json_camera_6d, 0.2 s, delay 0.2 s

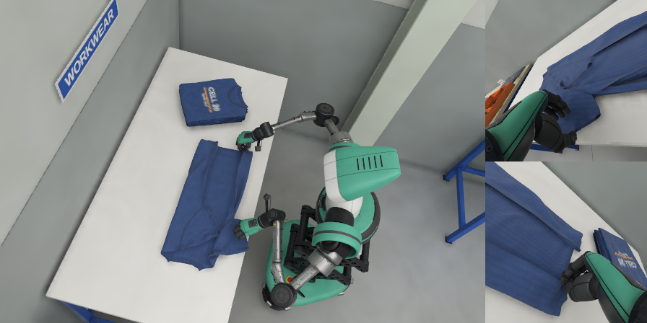R 4 -59 2105, -3 53 85, -97 -23 10, 0, tips 12 49 121, 22 53 125, 3 55 126, -12 47 122, -28 49 109. L 6 323 1887, -20 52 83, 96 -5 26, 36, tips 15 -21 124, 21 -73 125, 4 -72 125, -12 -73 122, -28 -75 110. Base. Camera 2623, 12 -52 -85
{"right": {"position": [0.004, -0.059, 2.105], "rotation": [-0.246, 0.815, -0.525, -0.969, -0.226, 0.103], "gripper": 0.000, "thumb": [0.012, 0.049, 0.121], "index": [0.022, 0.053, 0.125], "middle": [0.003, 0.055, 0.126], "ring": [-0.012, 0.047, 0.122], "little": [-0.028, 0.049, 0.109]}, "left": {"position": [0.006, 0.323, 1.887], "rotation": [-0.172, -0.855, 0.489, 0.965, -0.046, 0.259], "gripper": 0.036, "thumb": [0.015, -0.021, 0.124], "index": [0.021, -0.073, 0.125], "middle": [0.004, -0.072, 0.125], "ring": [-0.012, -0.073, 0.122], "little": [-0.028, -0.075, 0.110]}, "base": [0.000, 0.000, 0.000]}

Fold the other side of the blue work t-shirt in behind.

{"right": {"position": [0.004, -0.059, 2.105], "rotation": [-0.246, 0.815, -0.524, -0.969, -0.226, 0.103], "gripper": 0.000, "thumb": [0.019, 0.068, 0.110], "index": [0.019, 0.036, 0.118], "middle": [0.004, 0.046, 0.121], "ring": [-0.012, 0.047, 0.122], "little": [-0.028, 0.049, 0.109]}, "left": {"position": [0.003, 0.331, 1.904], "rotation": [-0.195, -0.851, 0.487, 0.955, -0.052, 0.292], "gripper": 0.036, "thumb": [0.015, -0.021, 0.124], "index": [0.021, -0.072, 0.125], "middle": [0.004, -0.071, 0.125], "ring": [-0.013, -0.073, 0.122], "little": [-0.028, -0.074, 0.110]}, "base": [0.000, 0.000, 0.000]}
